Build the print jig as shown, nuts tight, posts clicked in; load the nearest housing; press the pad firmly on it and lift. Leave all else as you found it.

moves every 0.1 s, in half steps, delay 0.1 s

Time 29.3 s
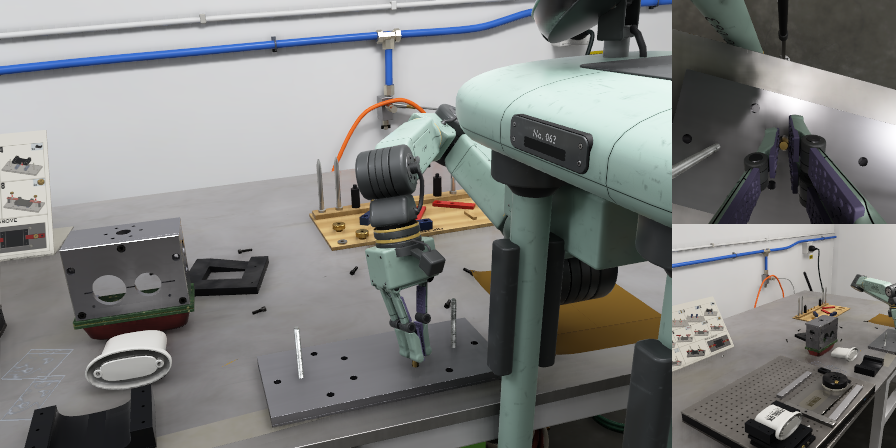C521 R519617432512597477412500453009e549566528

R498502504
R496502501
R497510500
R501516499
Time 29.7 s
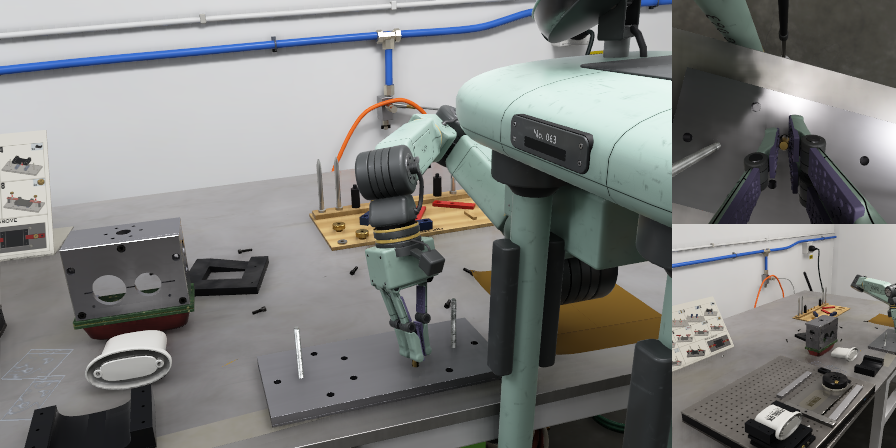C521 R519618433512597477412500453009e549566529

R501512499
hold
hold
R500500500500500500515
hold
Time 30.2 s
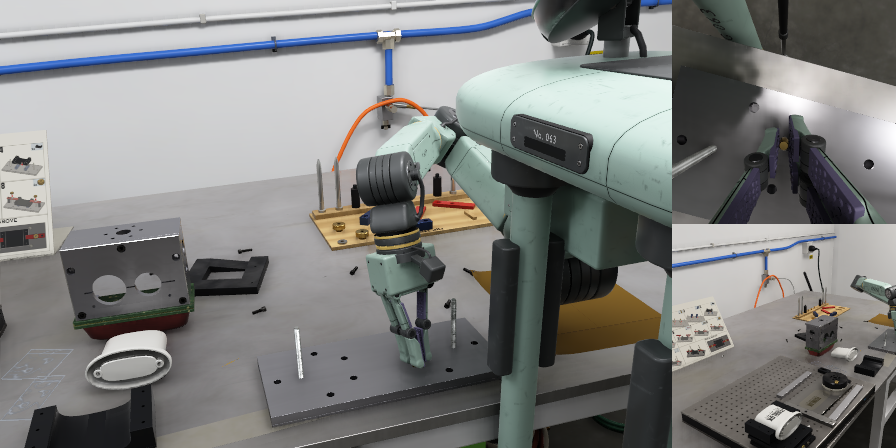C521 R519620433512597477412500453009e549567529

hold
hold
hold
hold
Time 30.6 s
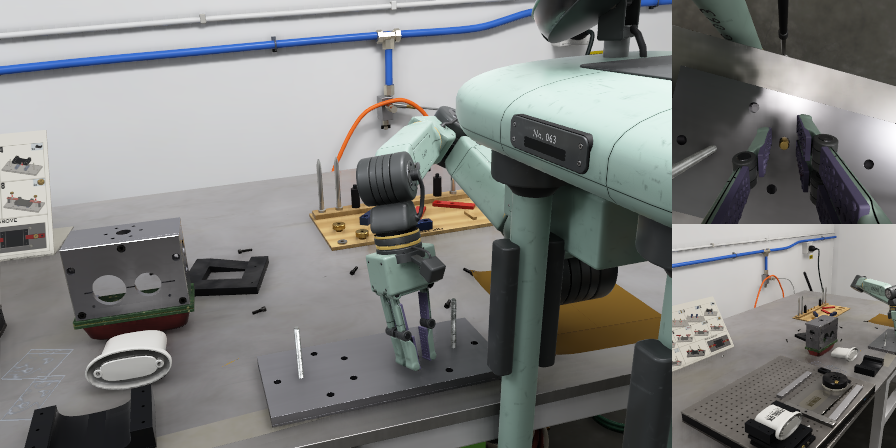C521 R519620433512597477412500453024e549567529

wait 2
R500486500
R501472507
R503462540
R507458577500502500500
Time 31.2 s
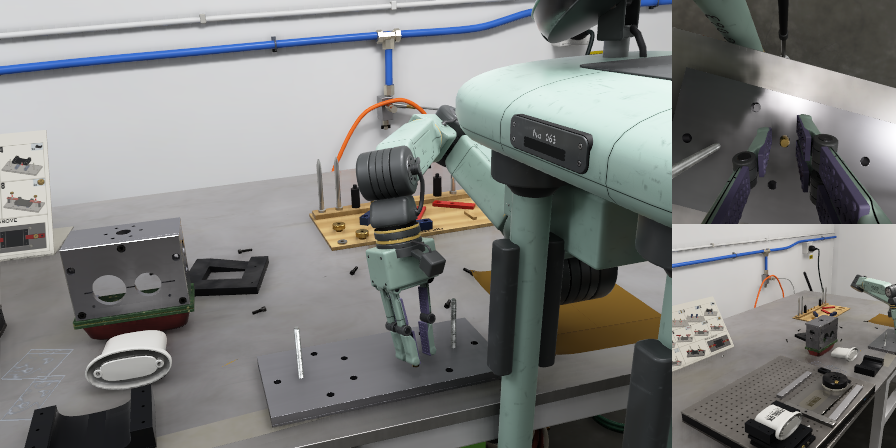C521 R520617433512597477412500453024e550566529

R510466607500506500500
R511476624501510499500
R512488634501516499500
R512494634503522500500e633532505
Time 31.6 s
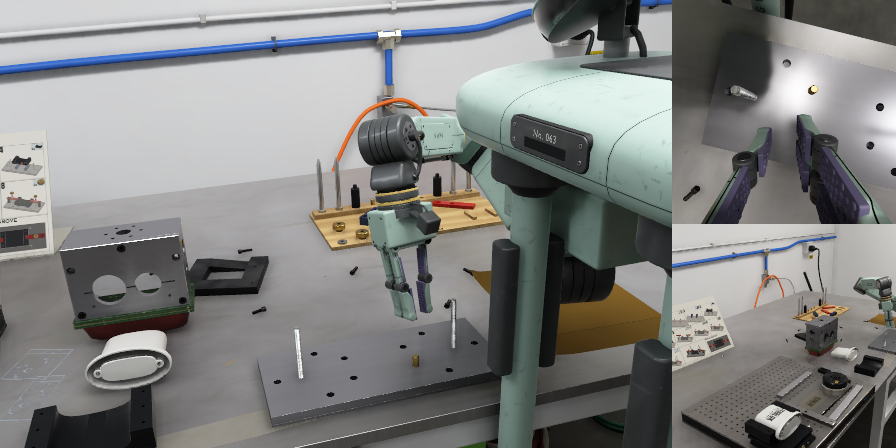C521 R521610453511597476410499456024e569576536

R512500634504524499500e647482481
R512500631504524499500e637454464
R512500637504524499500e617462460
R512500637503524500500e592464458
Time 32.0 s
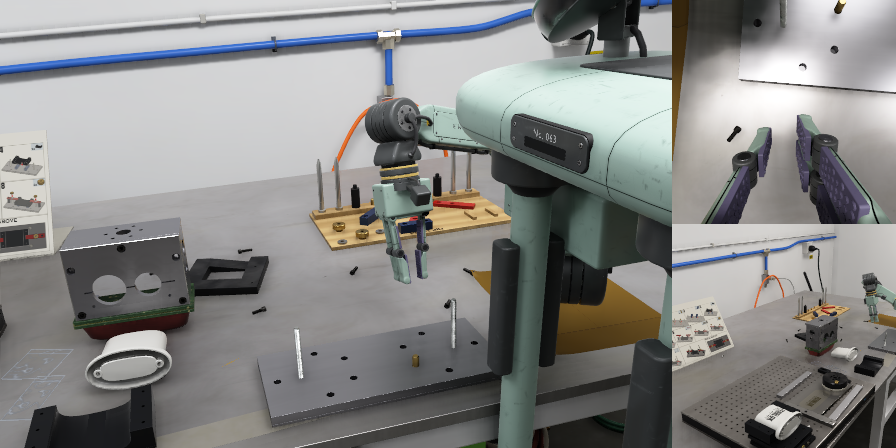C521 R524609480507597475404500472024e597577533

R512500637503524500500e567478467
R512498634503524500500e539502484
R511500635504526499500e520526498
R511502632504530499500
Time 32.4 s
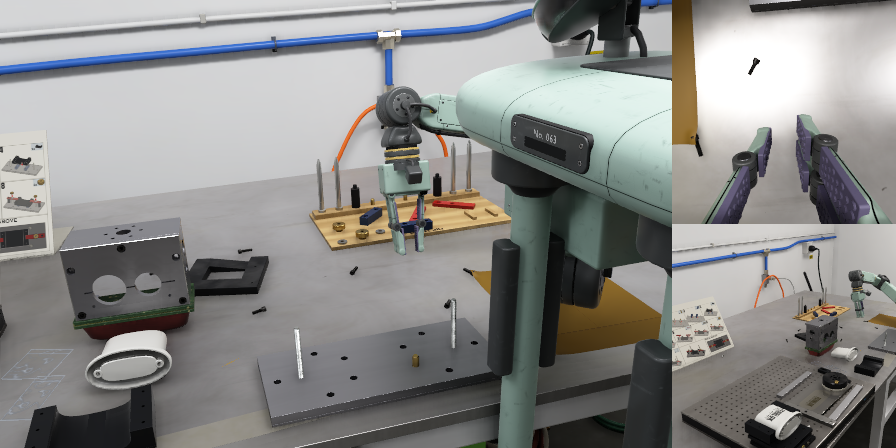C521 R526609508502597475401499488024e612574527

R510502622504546499500
R509500610504560496500
R508500605506568495500
R507500604504570496500
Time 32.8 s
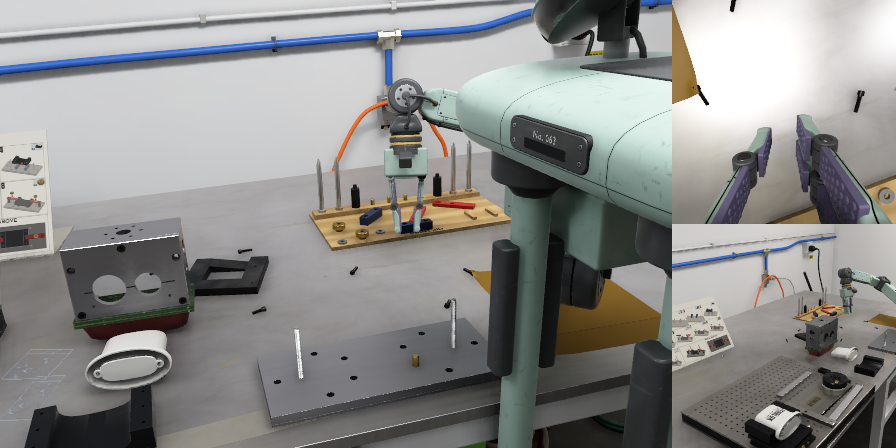C521 R529609533496597476402501520024e615576526

R507500604504572496500
R508500602504570496500
R508500605504572496500
R508500605504570496500
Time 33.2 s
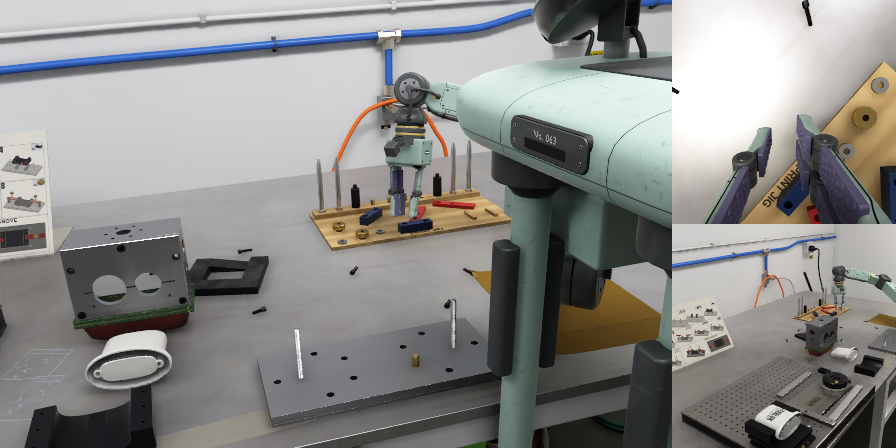C521 R530608555489598481423503564024e614573525

R508500602504570496500
R507502604504570496500
R508500605504572496500
R508500608504572496500
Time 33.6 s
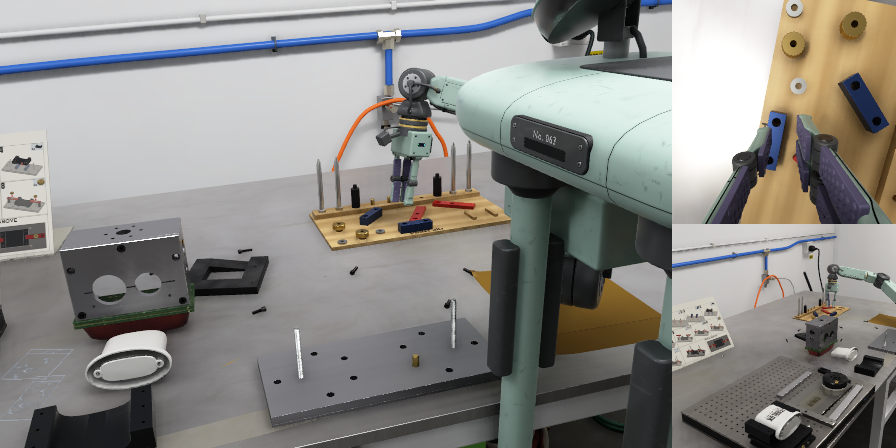C521 R532608576484598490463504593024e610570527

R508500605504572496500
R507500604506570495500
R508500605506572495500
R508502602504568496500
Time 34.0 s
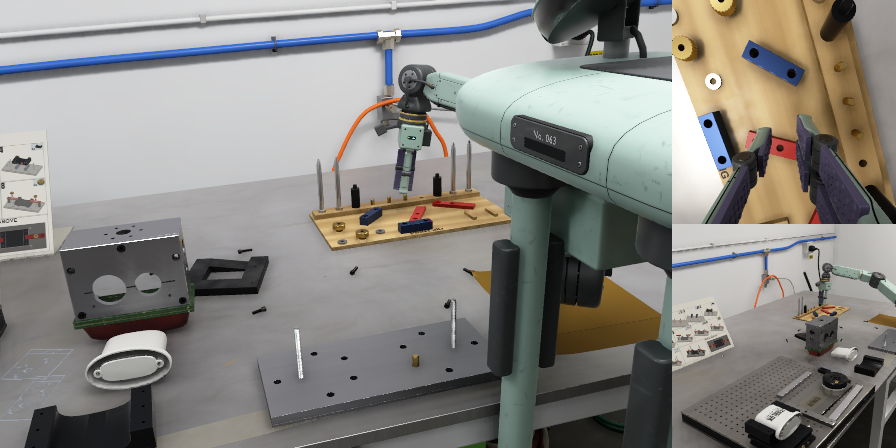C521 R534608597484599499513503599024e600568530

R508516590504554496500
R506526570504536496500
R502520541504520499500
hold
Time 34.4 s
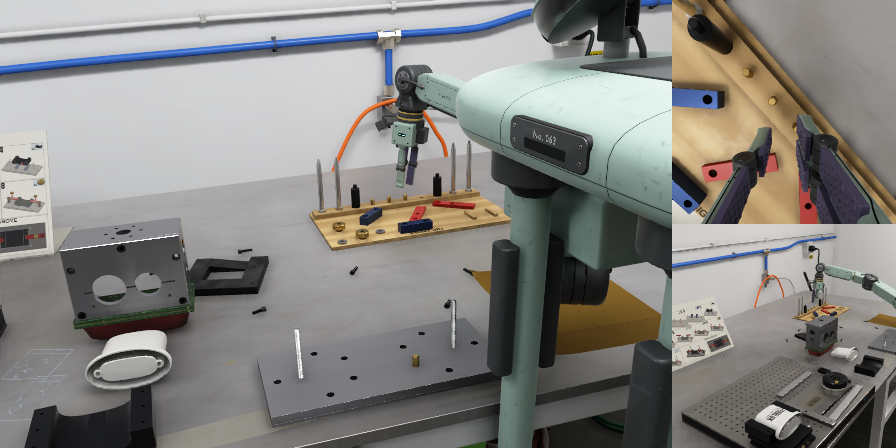C521 R536611615488599505549501587024e584570534

R500502503
R499500501501500499500
hold
R499500501
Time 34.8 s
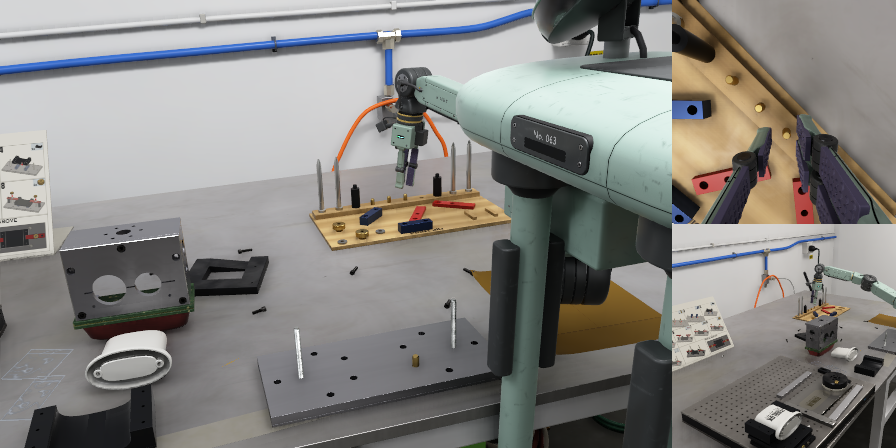C521 R536612617488599507552500585024e583571534

R501502501
R503514503
R504528504
R503536503
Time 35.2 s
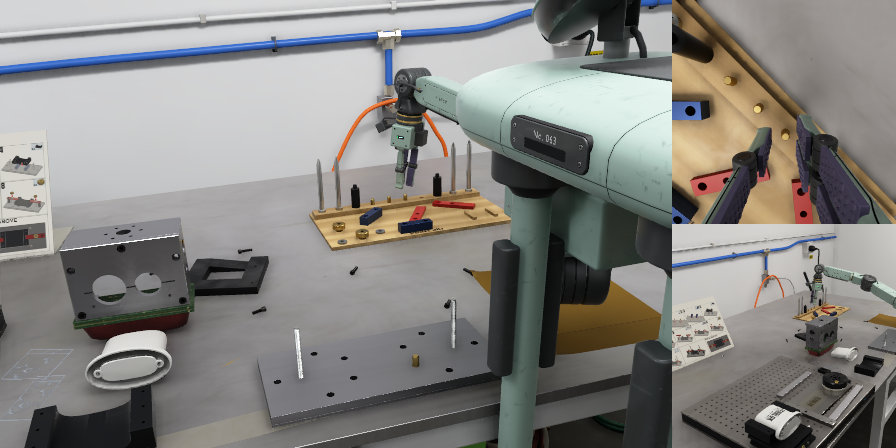C521 R536613618488599507552500585024e583571534

R501534501
R500524500
R500512500
hold
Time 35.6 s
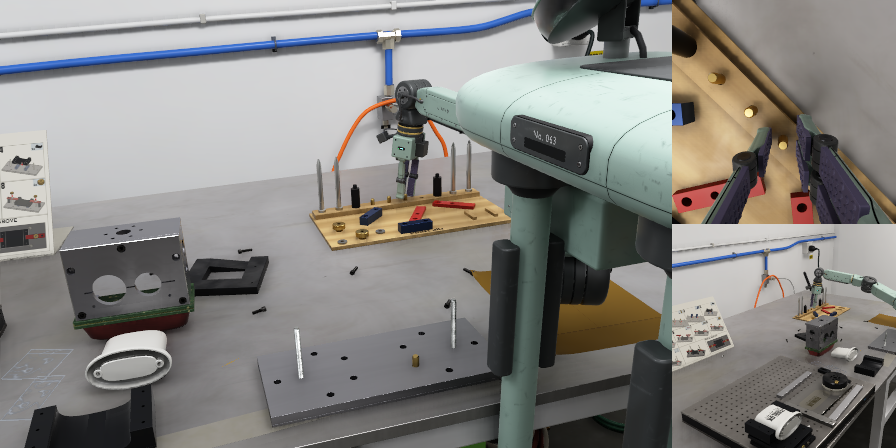C521 R537619618488599507552500585024e585574535

R500500500
R500500500500500500476
hold
hold
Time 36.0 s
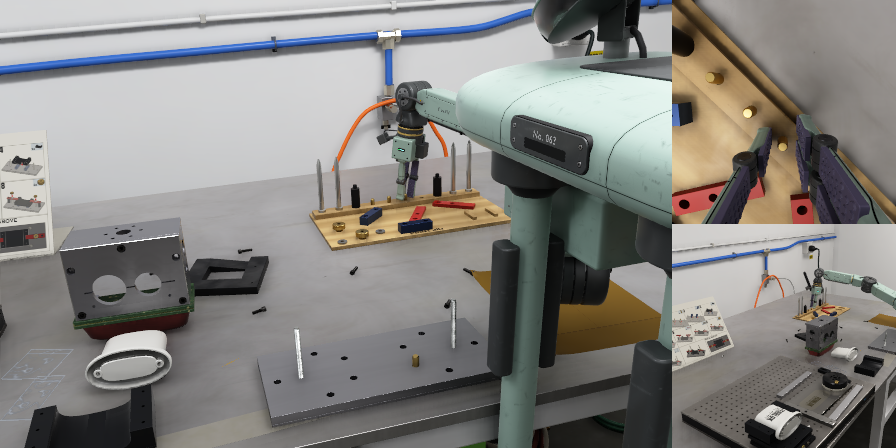C521 R537620618488599507552500585022e585575535

hold
hold
hold
hold
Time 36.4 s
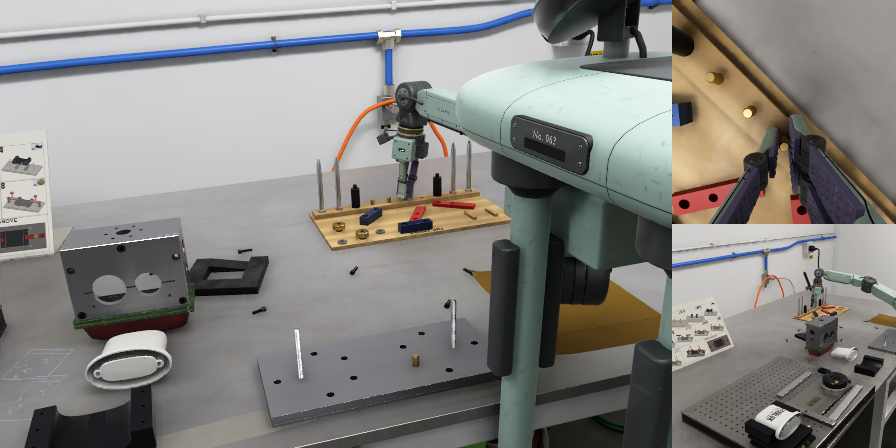C521 R537620618488599507552500585009e585575535

hold
hold
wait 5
R500478500
R499456496500498500500
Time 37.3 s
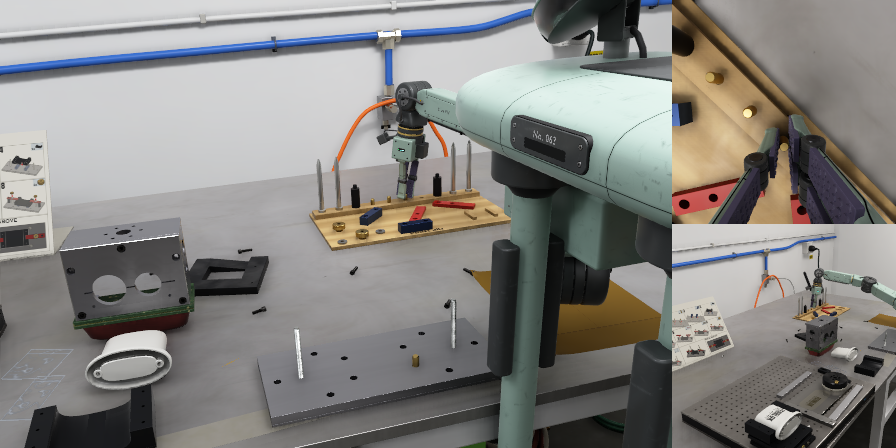C521 R537620618488599507552500585009e585575535

R496450469500484500500
R491460433500468500500
R490478399500452500500
R487492375499440501500e595476469
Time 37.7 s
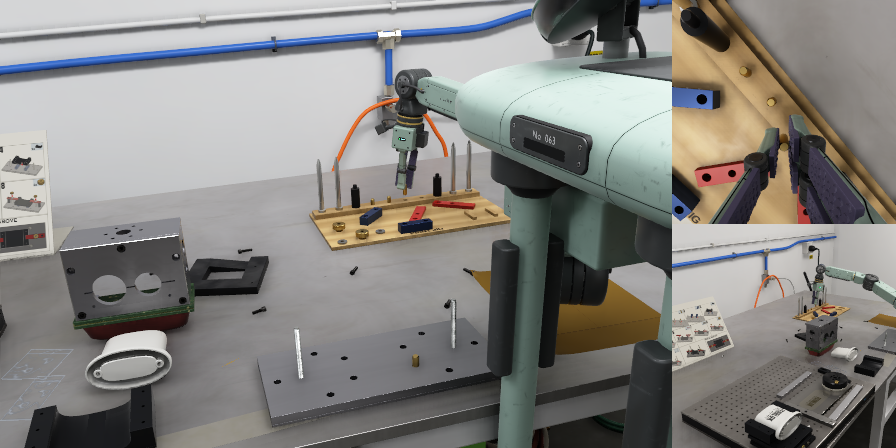C521 R536611612488599507543499590009e590570533

R484502362497434500500
R484502359497432500500
R485502360497432500500
R485502363497432500500
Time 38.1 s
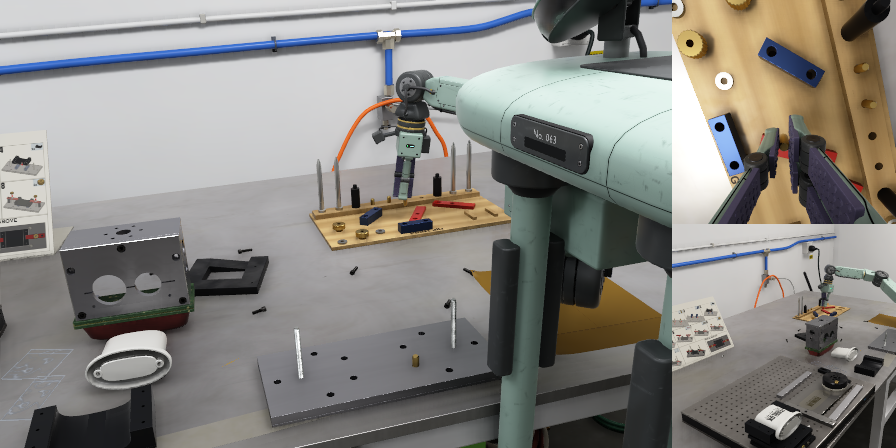C521 R533611585486599502500498600009e608566526

R485502363496434498500
R484502362496434498500
R485502363496434501500
R485502363496432501500
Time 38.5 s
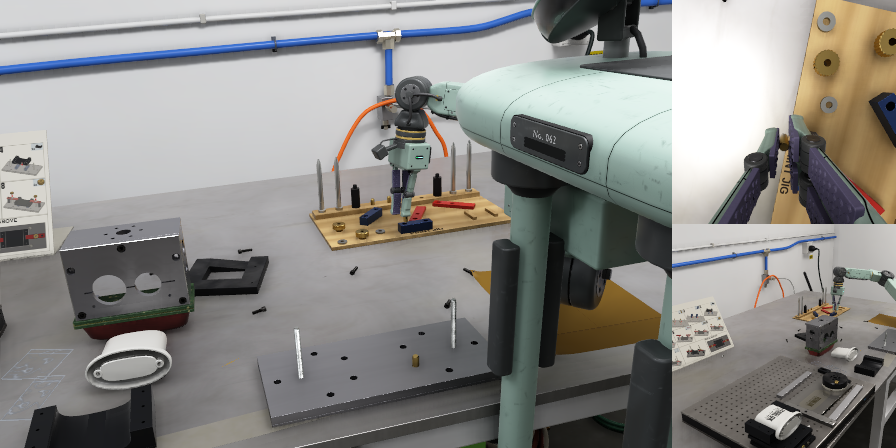C521 R529611557488599495454499589009e617566522

R484502362497432500500
R484502362497434500500
R484502362497434500500
R485502363497434500500
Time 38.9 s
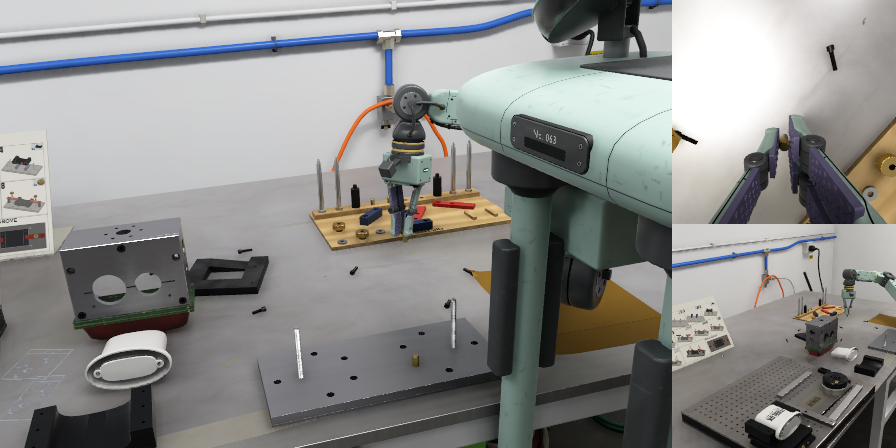C521 R526611528492599490418499557009e619569522

R482502360499432499500
R482502360499432499500e443494527
R485502363497432500500e430492527
R485502363497434500500e415488528
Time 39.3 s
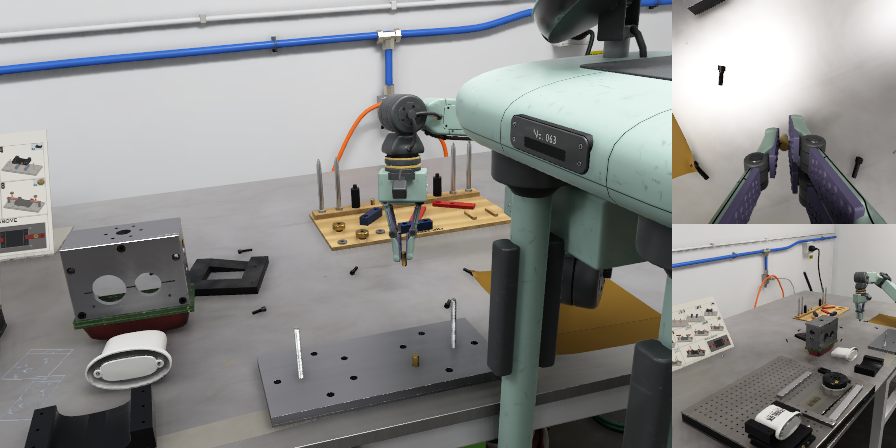C521 R523611500498599488401500513009e610569526

R485502363496434498500e395484527
R484502362496434498500e380478521
R484502365497434500500
R485502366497436500500
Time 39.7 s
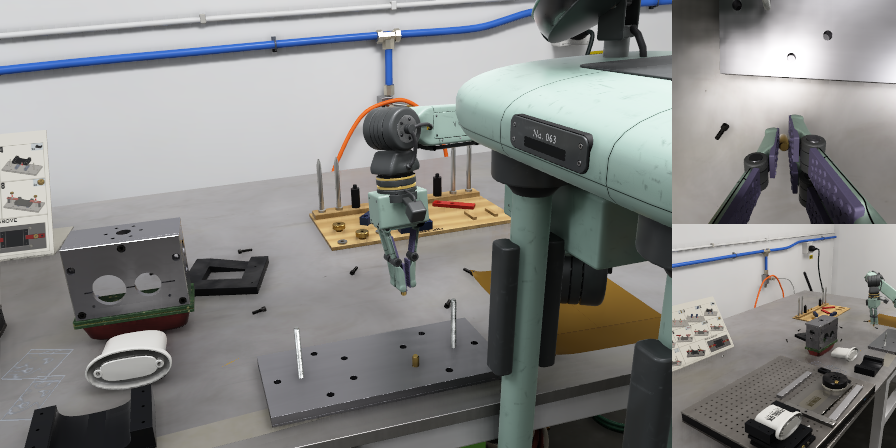C521 R520612472505599488406501466009e590565531

R487512380497448500500e346500495
R490522402497460500500e363514491
R493518442496478501500
R497506479
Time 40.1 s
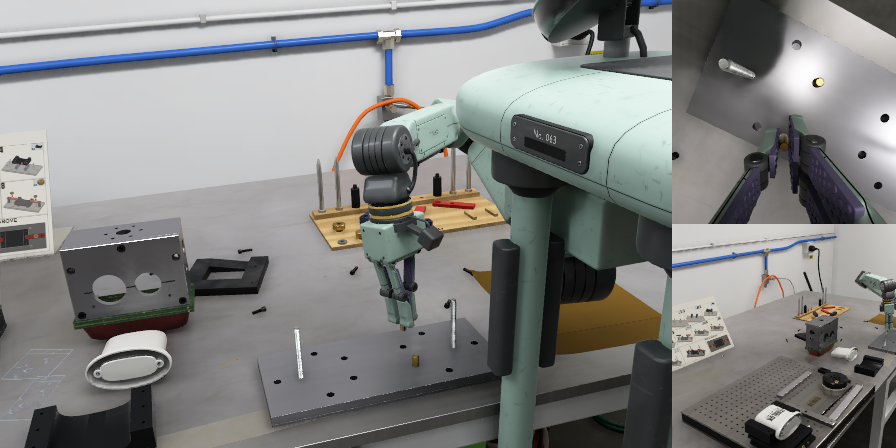C521 R517614448510599491425501434009e559562530

hold
hold
R499508499
R500514497
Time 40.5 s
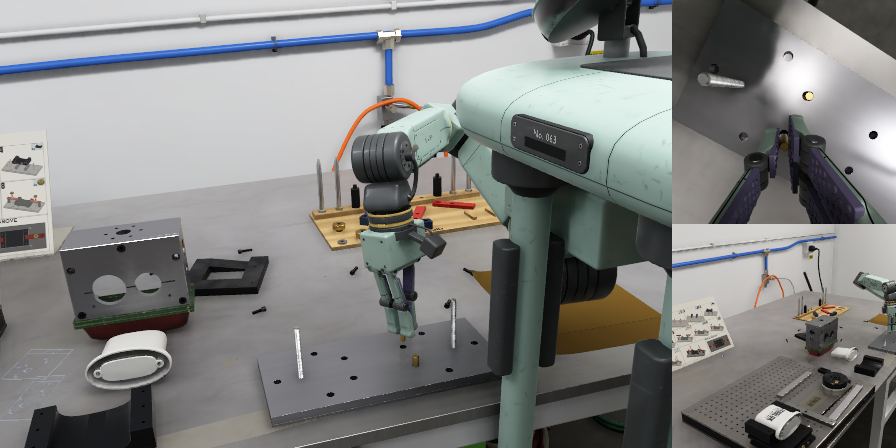C521 R517615445509599490427500432009e556563529

R501514499
R500508500
R497506500
hold
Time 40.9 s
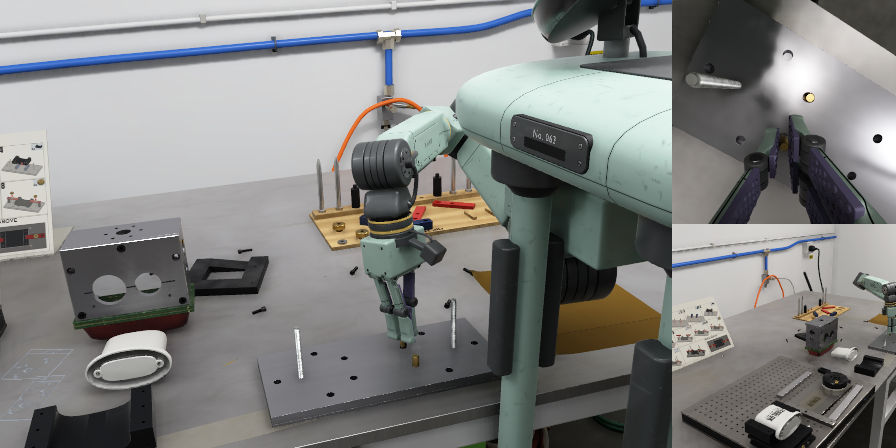C521 R517618445509599490427500432009e556563530

R499502499
R503502497
R503502500
R503502503
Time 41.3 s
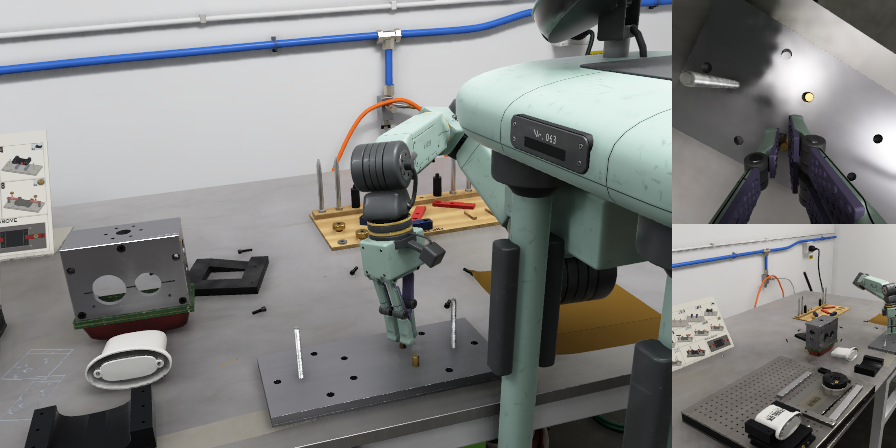C521 R517618445509599490427500432009e555563529

R500502503
R497502503
R497508500
R500514497
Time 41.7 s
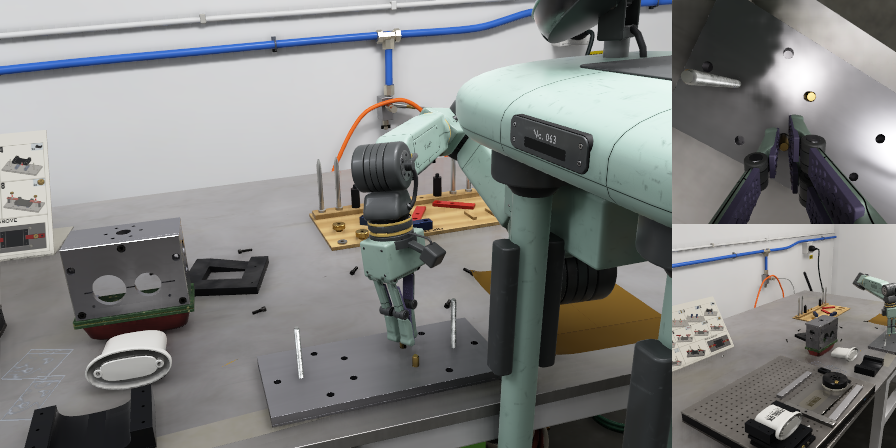C521 R517618445509599489427500432009e556564530

R501512499
hold
hold
hold
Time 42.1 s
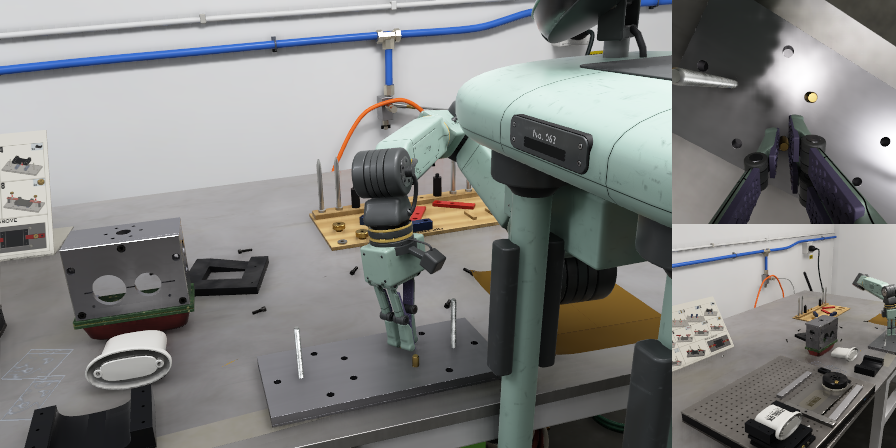C521 R517620445509599490427500432009e556565530

R500500500500500500515
hold
hold
hold
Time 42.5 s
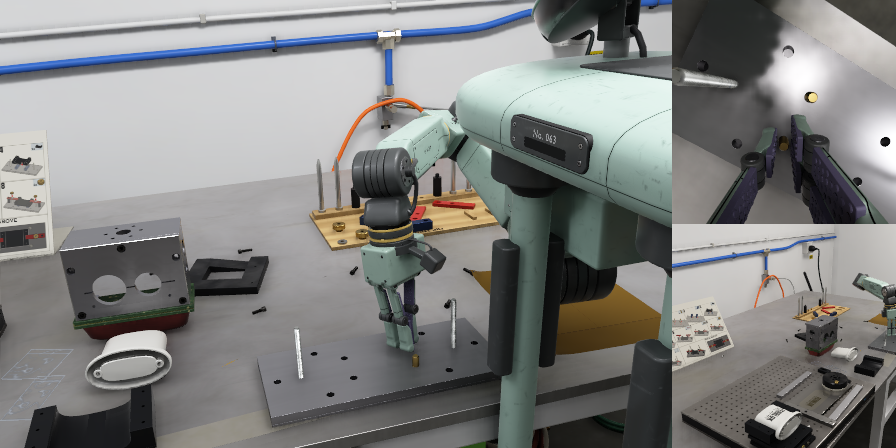C521 R517620445509599489427500432017e556565530

hold
hold
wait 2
R500488500
R500476506500502500500
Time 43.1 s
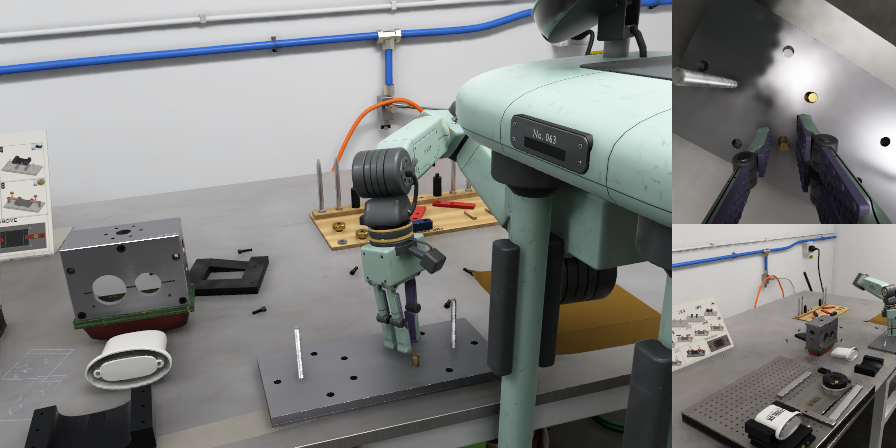C521 R517620445509599489427500432024e556565530

R501472540500520500500
R504476580500540500500
R506484612500554500500
R507492628501562499500
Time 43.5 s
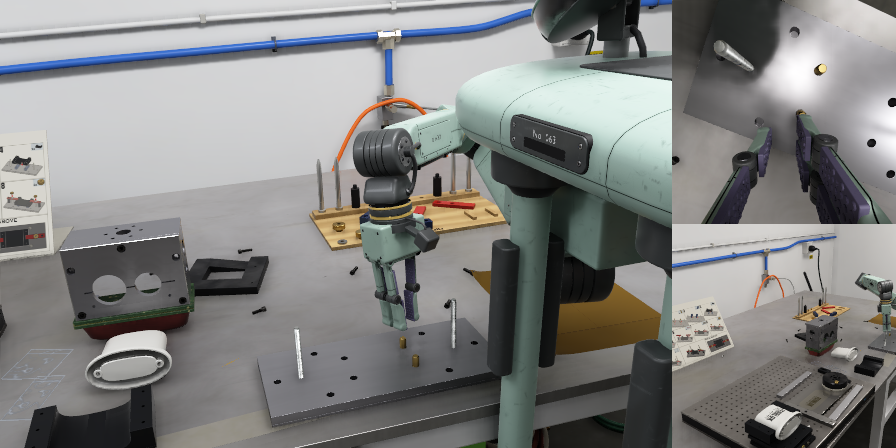C521 R517615456507599488416499446024e566566532

R505494629501564499500e633520496
R505494629501564499500e621512486
R507494634501566499500
R508494632501566499500
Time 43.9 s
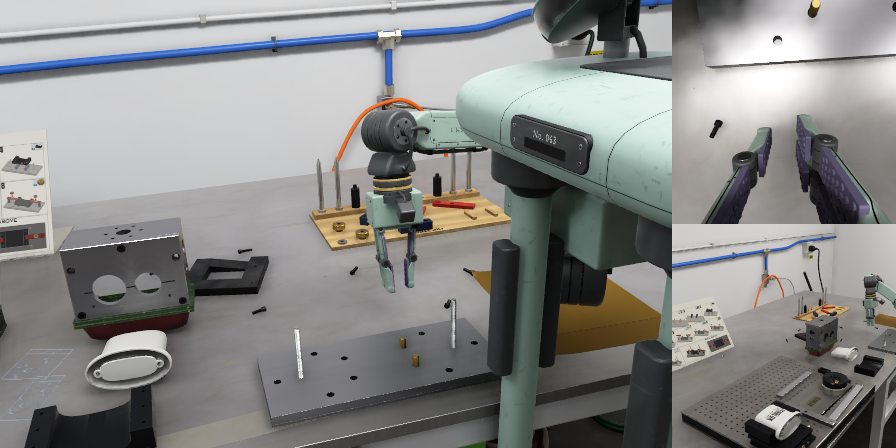C521 R518614483501599485401500489024e594571532

R508496635503566500500
R505496632503566500500
R505494635503566500500
R505494632503564500500
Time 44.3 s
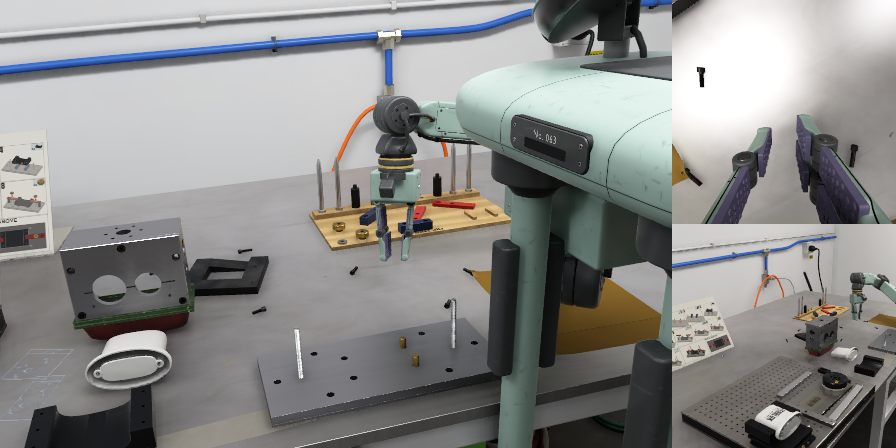C521 R520612510495599486407500537024e610573528

R507494634501566499500
R506496636501568499500
R505496632503564500500
R505494635503566500500e490480498
